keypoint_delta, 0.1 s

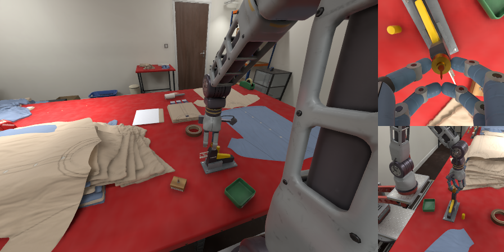R 89 378 430, 0 100 0, -14 -1 -99, 23, tips 19 -19 145, 18 20 146, -18 7 142, -18 -7 142. Base. Camera 527, 0 55 83, 100 0 0

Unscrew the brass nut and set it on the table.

R503500508521500498479500500t500496500i500503500m500503500r500497500 B500500500
